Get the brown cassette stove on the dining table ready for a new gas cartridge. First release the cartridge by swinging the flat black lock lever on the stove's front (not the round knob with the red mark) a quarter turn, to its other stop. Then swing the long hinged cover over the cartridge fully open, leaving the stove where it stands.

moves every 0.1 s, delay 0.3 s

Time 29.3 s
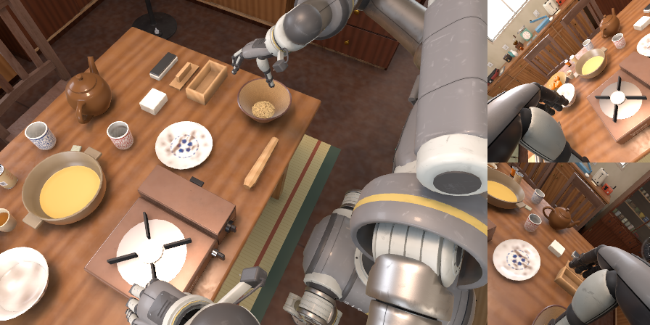C560 R507655398500600500413500549080t513490603i518589604m503590605r489590602l476588586e577630446 L474633266500600500587500451081t513510603i518411604m503411605r489410602l476412586e531642209

hold
R499504498498501500500 L497505500499502502500t500497501i500503501m500504500r500504500l500503501
R499509495495503500500 L492512499498505505500t500493501i500507501m500507500r500507500l500505503
R498515491492505500500 L486520499498509508500t500490501i500510501m500510500r500510500l500507504
R497520488490506501500 L482525499497512510500t500489500i500511500m500511500r500511500l500506503
R496522488488507501500 L481530500497513511500t500489500i500510500m500511500r500511500l500507503
R496522488488507501500 L483533501497513512500t500489500i500510500m500511500r500511500l500507502
R496521487488507501500 L486535502496513512500i500504500m500502500r500506500l500507502
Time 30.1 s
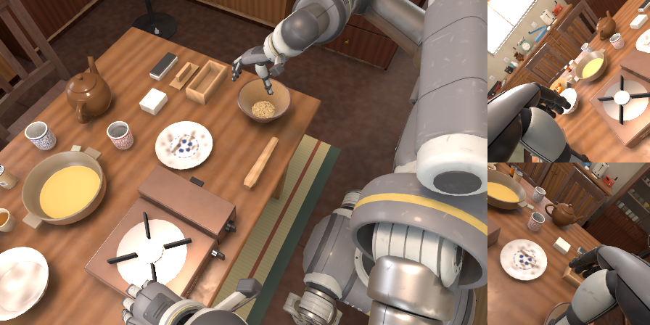C560 R506661394499599489416505554080t513490603i518589604m503590605r489590602l476588586e577635445 L468641265489599497580507440067t513500605i518422606m503420605r490420602l477419589e534647209

R496520487488507500500 L488536503496513512500t501477497i500512499m500506499r500505500l500507501
R495520487488507500500 L491538505497513512500t500499500i500501500m500502500r500501500l500504500e520517503
R495520487488507501500 L495540507497513511500t500495500i500503500m500503500r500502500l500503500
R495519487488507501500 L499541509496513511500t499509501i500497500m500501500
R494518488488507501500 L502541511496513512500m500501500
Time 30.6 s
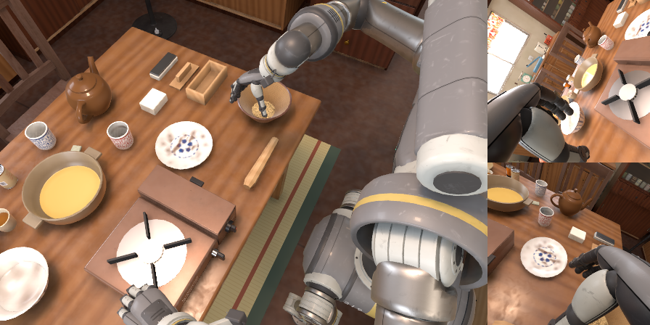C560 R503673386495594467424518563080t513490603i518589604m503590605r489590602l476588586e577645443 L460660267466594497559519422035t513480604i518435605m503431605r490431602l477429592e544658210

R494517488488507501500 L506541513497514512500i500499500
R494517488488506501500 L510541514497514512500t500502500
R494516488488506501500 L514539515496513512500
R493516488488507500500 L517537517496513511500
R493516489488507500500 L520535519496513511500
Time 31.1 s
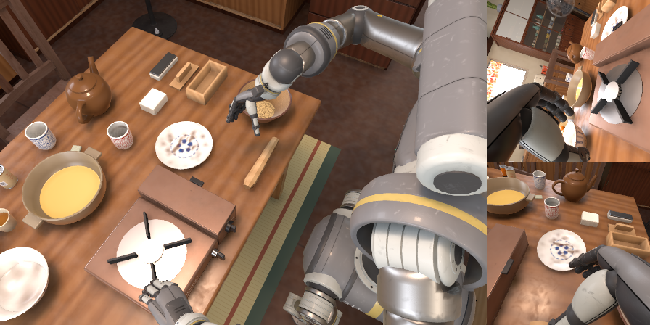C560 R499682379488584447432532566080t513490603i518589604m503590605r489590602l476588586e578654440 L461683274446584502533523408044t512489605i518432605m503432605r490432602l477430592e556667213

R493516489488507501500 L523533519496513512500
R492515489488507501500 L525529520497514512500
R492514490488507501500 L526527520497514511500
R492514490489508501500 L527524520496513511500
R492513490488507500500 L528521521496513512500
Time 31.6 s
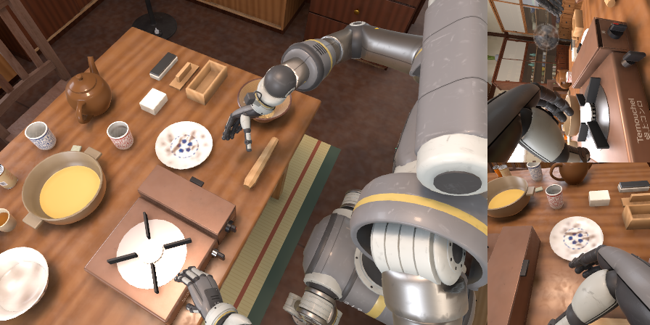C560 R495690372479570431440546565080t513490603i518589604m503590605r489590602l476588586e579663436 L472701284430570513504521402044t512489605i518432605m503432605r490432602l477430592e568670215

R491513491488507500500 L529518521496514512500
R491513492488507501500 L529516520496514511500
R491512492488507501500 L527518518496514511500
R491512493488507501500 L523522516496513512500
R491512492488507501500 L518523513497512511500
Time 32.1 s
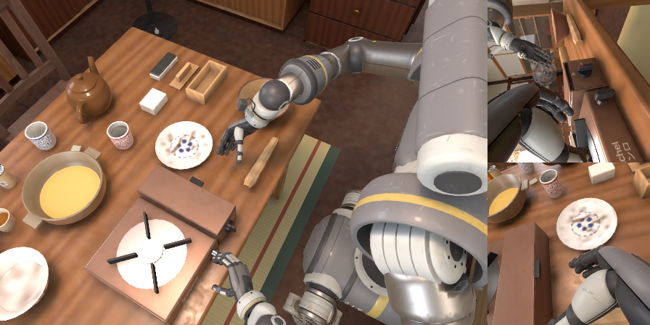C560 R490697366468552421448560561080t513490603i518589604m503590605r489590602l476588586e581672431 L488712296421555527475512404044t512489605i518432605m503432605r490432602l477430592e575670216

R491511493488507500500 L514523510497511509500
R493508496492505500500 L510518506498508506500
R497504498 L504508503
R500500499499501500500 L501501501500501501500
hold
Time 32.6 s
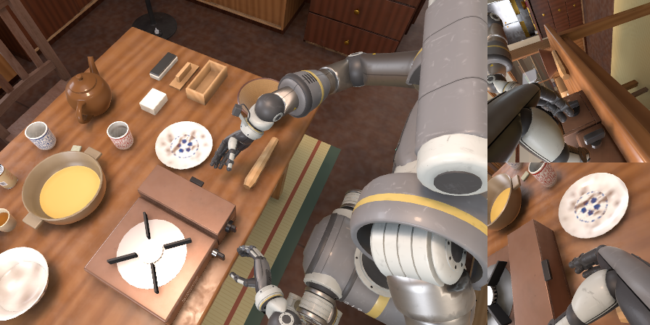C560 R485703363458535416455572553080t513490603i518589604m503590605r489590602l476588586e583679426 L497723303419543541455500411044t512489605i518432605m503432605r490432602l477430592e583678225

R500500500
Lt500499500
L494504502t500496500i500504500m500504500r500504500l500504500
L486508506t500495500i500505500m500505500r500505500l500505500
L482510510t500495500i500505500r500505500
L481511510t500495500i500505500m500505500r500505500l500505500
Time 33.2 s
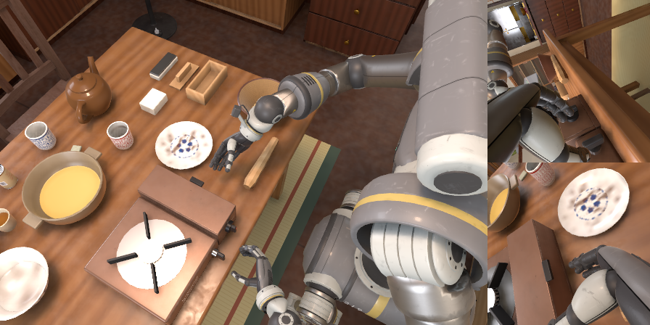C560 R485703363457534416455572553080t513490603i518589604m503590605r489590602l476588586e583679425 L497723303419542542454500411044t512489605i518432605m503432605r490432602l477430592e582679225

L483510508t500496500i500505500m500505500r500505500l500505500
L487507507t500495500i500505500r500505500l500505500
L491505505t500495500i500505500m500505500r500505500l500505500
L495503502t500495500i500505500m500505500r500505500l500505500
L498501501t500495500i500505500r500505500l500505500
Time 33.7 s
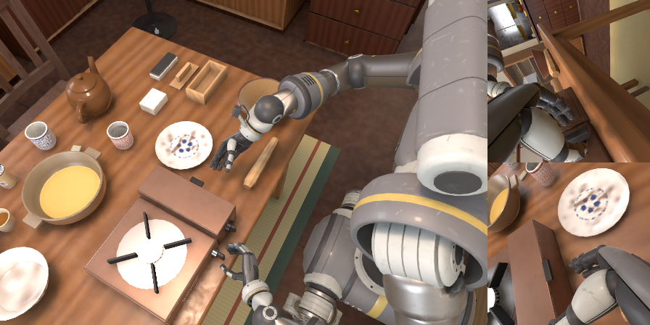C560 R485703363457534416455572553080t513490603i518589604m503590605r489590602l476588586e583679425 L488729308419542542454500411029t513482605i518440605m504440605r490440602l477439592e573686230

Lt500495500i500505500m500505500r500505500l500505500
L500500500504500497500t500495500i500505500m500505500r500505500l500505500
L500500500510500494500t500495500i500506500r500505500l500505500
L500500500514500492500t500494500i500506500m500505500r500505500l500505500
L500500500515500491500t500496500i500506500m500505500r500501500l500505500
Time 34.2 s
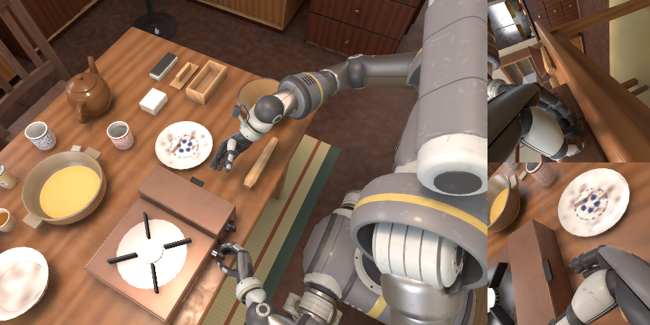C560 R485703363457534416455572553080t513490603i518589604m503590605r489590602l476588586e583679425 L486730309420542542454501411015t513475605i518448605m504447605r490448602l477446592e572687231

L499500500515500491500t500499499i500506500m500505500l500506500
L499500500516500492500t501487496i500506498m500502499r500504499l500505500e500508511
L499500500516500492500t504470486i499513493m500506496r500506498
L499500500515499491500t507457474i498520488m500510494r501508497
L499500500515499491500t508456470i498523486m501512493r501509496
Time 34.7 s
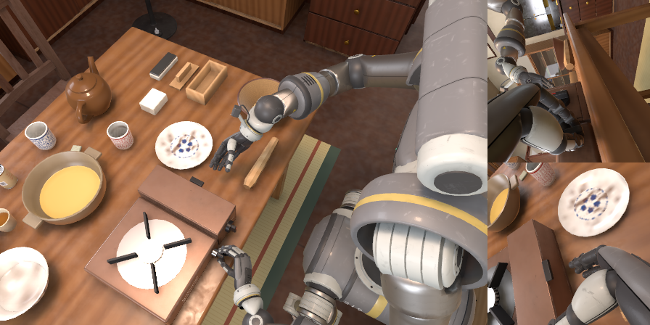C560 R485703363457534416455572553080t513490603i518589604m503590605r489590602l476588586e583679425 L486730309427542554456531416008t512473605i518454606m503452606r489449603l477454592e574692238

L500499500515498490500t507458472r501508497e505510520
L500499500514497489500r501507497
L500500500514497489500i498525486
L500500500514498489500r501506498e503507516
L500500500514498489500
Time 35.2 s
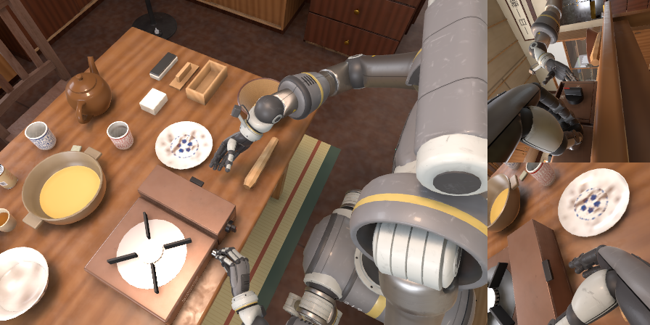C560 R484703363457534416455572553080t513490603i518589604m503590605r489590602l476588586e583679425 L486729310432538563467561428004t513470604i518454605m505453604r489452602l477456592e575697247

L501500500514498489500
L500500500514498489500
L500500500514498488500
L501500500513498488500e504504513
L500500500513499488500
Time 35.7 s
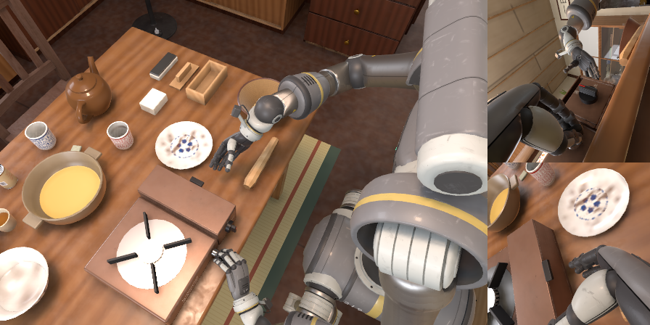C560 R485703363457534416455572553080t513490603i518589604m503590605r489590602l476588586e583679425 L486729310437533571484583447004t513470605i518454605m505453604r490452602l477456592e576700254

L500500500514499488500
L501500500514499488500
L500500500513499488500
L500500500513500488500
L500500500514500489500t508457471i498523487m499510495
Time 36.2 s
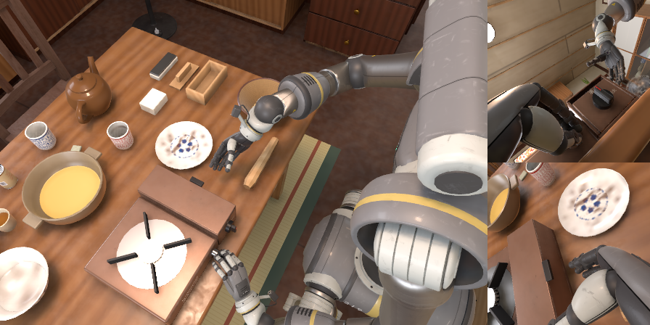C560 R485703363457534416455572553080t513490603i518589604m503590605r489590602l476588586e583679425 L486728310442527577506596471004t512470605i518455605m505453604r490452602l477456592e577702260

L501501500514500490500e501502505
L501501500514500490500
L500500500511500492500
hold
hold
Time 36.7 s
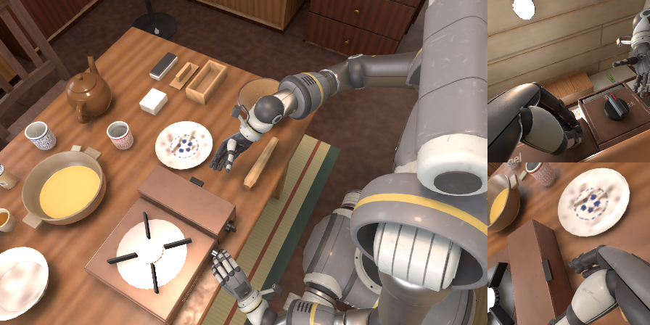C560 R485703363457534416455572553080t513490603i518589604m503590605r489590602l476588586e583680425 L486728310446516583525597497004t511470605i518455605m505452604r490450603l477456592e578703264

R493508493 Lt507467483i499515492m499508496r501507497
R485515486 Lt502489497i500505498m500502499r500502499
R483517482 Lt500501500i500499500m500499500r500499500
R484514482 L501499499l500499500
R487509484 L504498495t500500499i500499500m500499500r500499500l500498500
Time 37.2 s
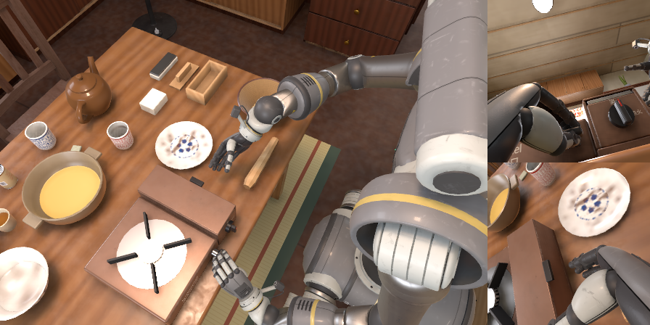C560 R482705361457534416455572553080t513490603i518589604m503590605r489590602l476588586e580681422 L486728310447513584529596504005t510471605i517456605m504452604r490449603l477456592e578703265

R490503488 L506497490t501499499i500499500m500499500r500499500
R495497493 L511492482t501501499i500497500m501496500r500497500l500496500
R498493496 L515487476t502504499i500492500m500493500r500494500l500494500e517490482
R499487499 L518483472t502507500i500489500m499489500r500492499l500486500
R499481499 L519479471t502509500i500487500m499488500r500491499
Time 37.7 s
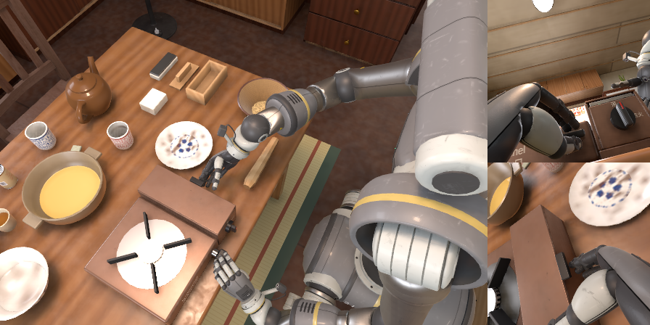C560 R475710352457534416455572552080t513490603i518589604m503590605r489590602l476588586e573683415 L488727307447514584530595504010t509475605i518454605m505450605r490447603l477454592e582702262

R499477497 L517478474t501509501i500487501m499488501r500490499l500486500
R497474495 L514479478t501510500i500487500m499488500r500489500l500488500
R495471491500500501500i501498501 L510483484t501511500i500488500m499488500r500489500l500486500e512489488
R493471488 L507489490t501511500i500488500m500488500r500489500l500487499e508492491
R491473484 L503495496t500512500i500489500m500488500r500489500l500489497
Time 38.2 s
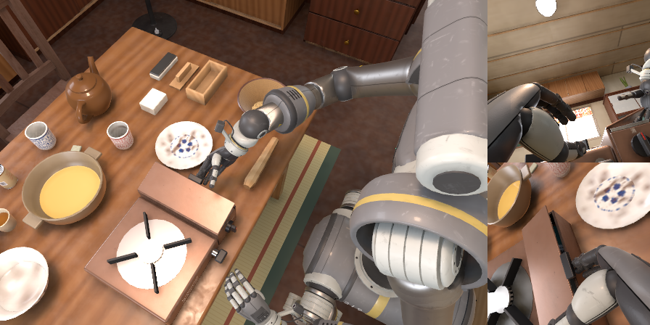C560 R474701351457534416455572553080t513490603i517590604m503590605r489590602l476588586e570680416 L498716292447514584530595503036t512484605i518438605m504434605r490434602l477438592e593694253

R489477481 L500498499t500512500i500489500m500489500r500489500l500491496
R487480478 Lt500512499i500492500m500489500r500490500
R487483476 Lt500511498i500492499r500493500l499490495
R487488478 Lt500507499i500493499r500495500l499492496
R488493480 Lr500497500l499494497
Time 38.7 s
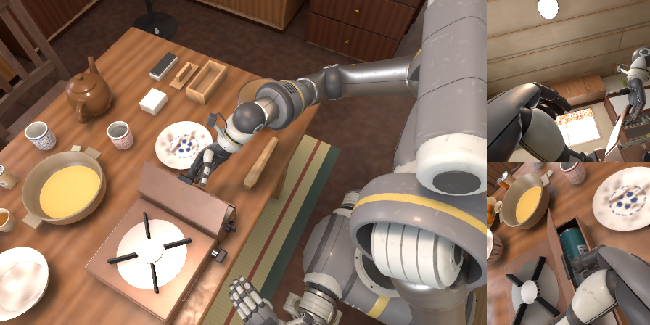C560 R469686343457534417455572553080t513490603i518589604m503590605r489590602l476588586e559676411 L500712288447514584530595503071t512502605i518420605m503416605r490417602l478421590e595692250

R491496484 Ll499496498
R494498488
R496499492
R497500495
R498500497
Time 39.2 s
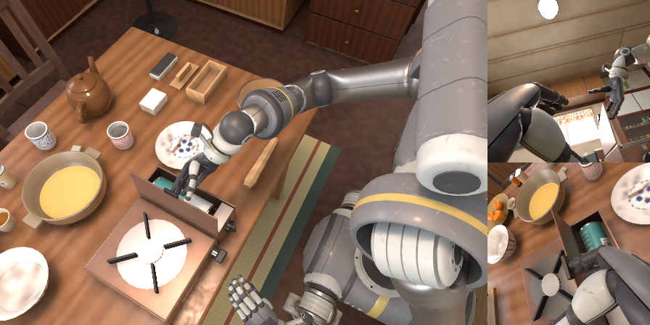C560 R463681332457534417455572553080t513490603i518589604m503590605r489590602l476588586e551673403 L500712288447514584530595504081t512511603i518411604m503411605r489410602l477413586e595692250

hold
Ri500499500
hold
R501500501
R507499508
R514498518
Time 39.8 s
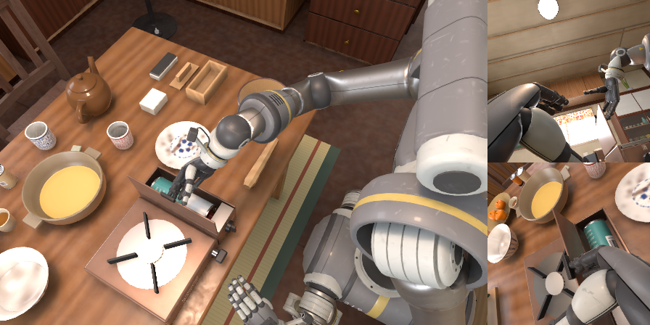C560 R462681331456534417455572553080t513490603i517588604m503590605r489590602l476588586e550673402 L500712288447514584530595504081t512511603i518411604m503411605r489410602l476412586e595692250

R522497529i500503499 L501500500
R527495533i500504499
R528494532
R527493528
R524494524
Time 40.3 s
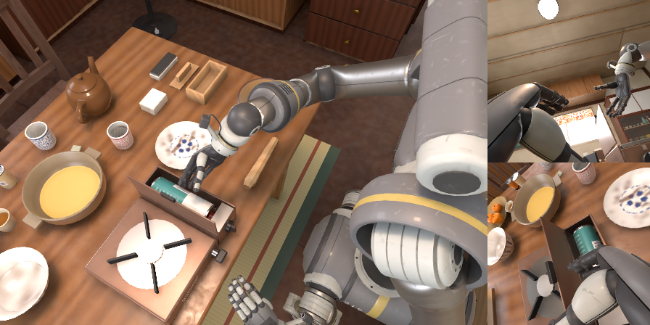C560 R471679342456534417455572553080t513490603i517586605m503590605r489590602l476588586e559674413 L500712288447514584530595504081t512511603i518411604m503411605r489410602l476412586e595692250

R519495520
R511497511
R504499503
hold
hold
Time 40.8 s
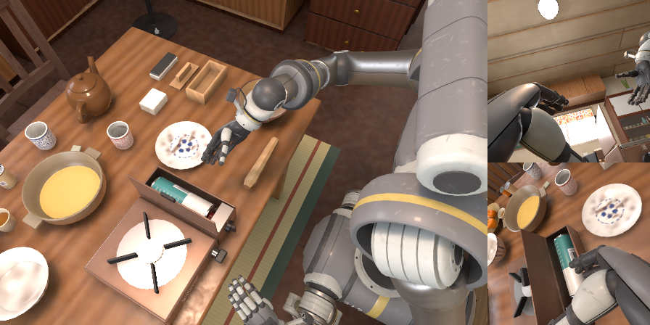C560 R483676353457534417455572553080t513490603i518589604m503590605r489590602l476588586e570673424 L500712288447514584530595504081t512511603i518411604m503411605r489410602l476412586e596692250

hold
hold
hold
hold
hold
hold
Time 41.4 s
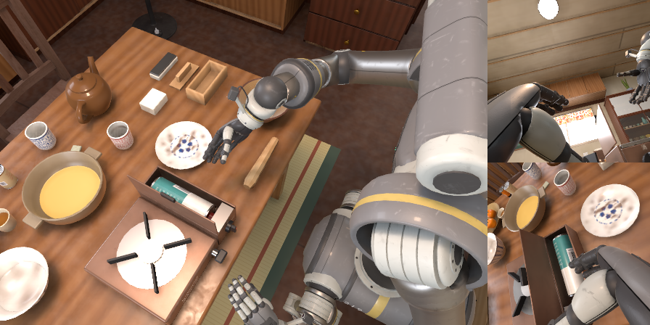C560 R483676353457534417455572553080t513490603i518589604m503590605r489590602l476588586e570673424 L500712288447514584530595504081t512511603i518411604m503411605r489410602l476412586e596692250

hold
hold
hold
hold
hold
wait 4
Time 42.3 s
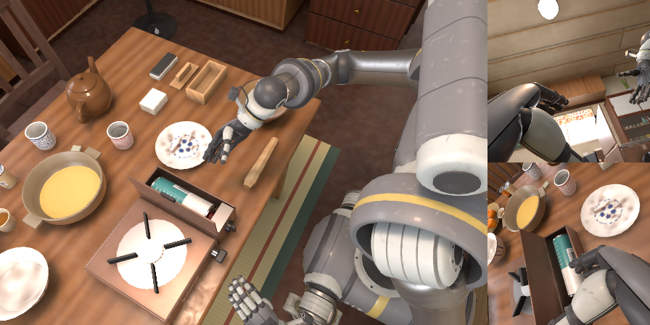C560 R483676353457534417455572553080t513490603i518589604m503590605r489590602l476588586e570673424 L500712288447514584530595504081t512511603i518411604m503411605r489410602l476412586e596692250

done
